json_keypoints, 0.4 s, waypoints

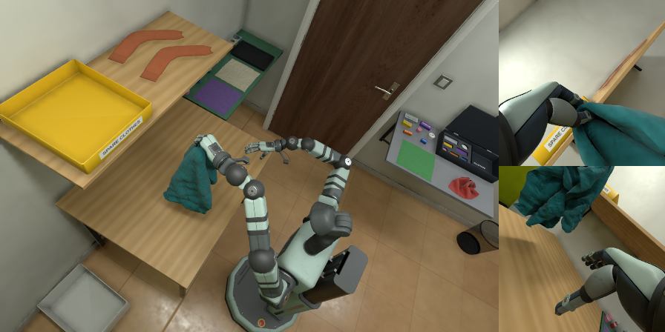R 511 -270 244, 38 32 -87, 68 54 50, 81, tips 13 -10 103, 18 89 104, 3 90 105, -11 90 102. L 604 62 601, 69 -15 -71, -69 15 -71, 0, tips 13 -30 105, 19 -42 105, 2 -41 106, -11 -38 102. Base. Camera 252 547 1429, 17 -53 -83, -80 -57 20
{"right": {"points": [465.4, -308.8, 348.5, 476.9, -297.2, 219.4, 545.3, -243.2, 269.6], "thumb": [12.5, -10.3, 103.3], "index": [17.8, 89.0, 104.3], "middle": [3.3, 89.6, 105.3], "ring": [-10.5, 89.9, 102.2]}, "left": {"points": [520.8, 80.3, 685.6, 597.0, 63.4, 593.9, 610.7, 60.4, 608.0], "thumb": [12.6, -30.3, 105.4], "index": [18.7, -42.0, 105.5], "middle": [2.1, -41.3, 106.1], "ring": [-10.6, -37.9, 101.9]}, "base": [0.0, 0.0, 0.000]}

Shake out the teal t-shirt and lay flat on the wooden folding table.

{"right": {"points": [468.9, -324.8, 322.7, 487.8, -300.1, 196.4, 542.5, -240.5, 256.3]}, "left": {"points": [500.2, 69.0, 752.9, 594.6, 44.7, 682.2, 604.6, 42.2, 699.3], "thumb": [17.6, -67.5, 84.6], "index": [14.2, -19.3, 92.6], "middle": [4.7, -29.8, 99.6], "ring": [-10.5, -37.6, 101.8]}}
